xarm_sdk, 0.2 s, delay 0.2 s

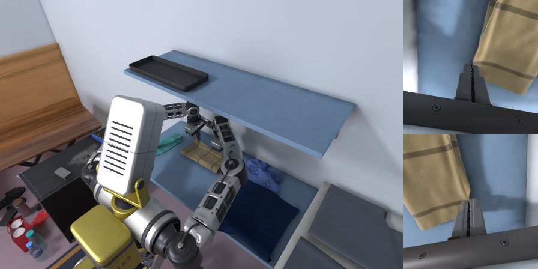R 574 19 47, 14 0 -99, 99 -1 14, 2. L 580 195 46, 14 0 -99, -99 1 -14, 2. Base. Camera -152 -477 873, 59 51 -63, 64 -76 -3
right.set_servo_cartesian([574.4, 19.2, 46.7, 171.8, 0.1, 89.7])
right.set_gripper_position(14)
left.set_servo_cartesian([580.1, 194.5, 46.5, -172.2, -0.2, -90.6])
left.set_gripper_position(13)
base.move(0.0, 0.0, 0.0)

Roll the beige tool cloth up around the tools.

right.set_servo_cartesian([577.6, 19.2, 43.6, 171.8, 0.1, 89.7])
right.set_gripper_position(0)
left.set_servo_cartesian([583.8, 193.9, 43.6, -172.2, -0.2, -90.7])
left.set_gripper_position(0)
base.move(-0.1, 0.0, 0.0)
